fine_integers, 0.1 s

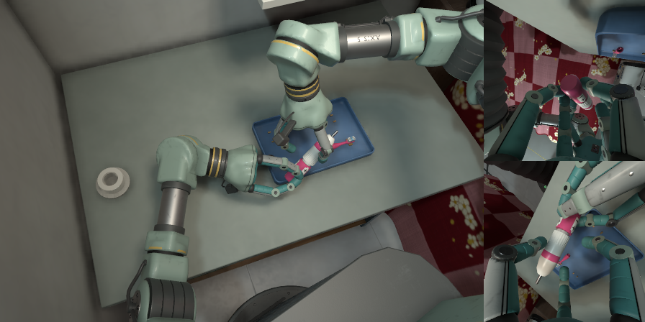R 431 -203 952, -34 -11 -93, 94 -11 -33, 62, tips 0 -39 146, 34 20 147, -34 19 147. L 397 -144 925, -60 -77 -19, 68 -38 -62, 15, tips 0 35 146, 4 -2 145, -5 -2 146. Camera 228 127 1616, 34 -26 -91, -54 -84 4
43107,-20287,95240,-21791,-19894,4989,6237,0,-3935,14649,3400,1958,14656,-3385,1929,14674,39699,-14372,92482,16217,16614,-19013,1456,0,3543,14584,436,-229,14495,-500,-226,14570

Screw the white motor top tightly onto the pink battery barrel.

42863,-20394,95378,-21449,-18997,3040,6292,0,-3903,14644,3426,1941,14695,-3378,1910,14682,39685,-14404,92496,16219,16603,-19013,2657,0,892,13525,-2388,1350,11971,2407,1434,11928
